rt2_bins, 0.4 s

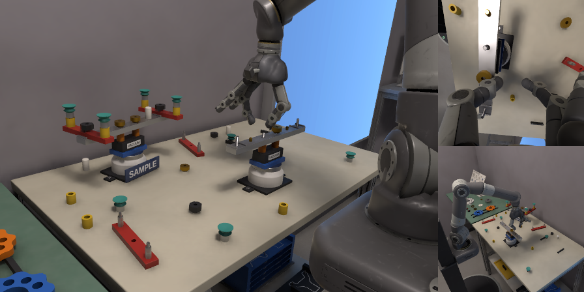R 502 -140 162, 0 0 -100, 99 11 0, 35, tips 0 -27 174, 30 123 158, 0 31 178, -30 122 160. Base. Camera -74 634 428, 64 -68 -34, -71 -70 6

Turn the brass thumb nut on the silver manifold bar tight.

0 115 118 128 128 128 128 180 128 123 129 128 128 128 128 128 128 128 128 128 128 128 128
